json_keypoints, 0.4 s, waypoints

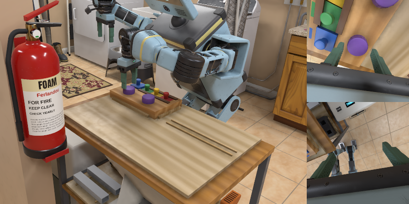R 395 -271 1016, 0 0 -100, 0 -100 0, 110. L 456 63 897, 0 0 -100, 92 39 0, 64. Base. Camera 1115 1125 1415, -54 -72 -44, -81 58 5
{"right": {"points": [394.6, -271.0, 1136.2, 394.5, -206.0, 1016.2, 394.5, -336.0, 1016.2]}, "left": {"points": [456.7, 62.8, 1017.2, 495.0, 78.9, 897.1, 418.0, 46.5, 897.3]}, "base": [0.0, 0.0, 0.000]}

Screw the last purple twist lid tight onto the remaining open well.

{"right": {"points": [394.3, -271.2, 1136.1, 394.3, -206.2, 1016.1, 394.3, -336.2, 1016.1]}, "left": {"points": [456.4, 89.2, 1112.3, 494.6, 105.4, 992.2, 417.6, 73.0, 992.4]}, "base": [-0.1, 0.2, 0.000]}
